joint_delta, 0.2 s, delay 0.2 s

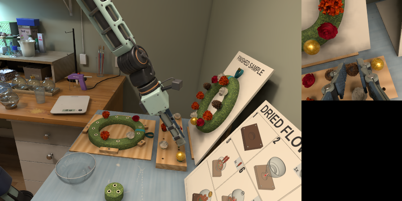R joints -2 47 -11 98 -47 3 -116, 689 -106 51, 53 -20 -83, -35 -93 0, 25. Torso joints 395. Camera 415 -603 410, 30 87 -40, 95 -29 7

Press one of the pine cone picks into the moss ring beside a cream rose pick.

R398415406630505458535494
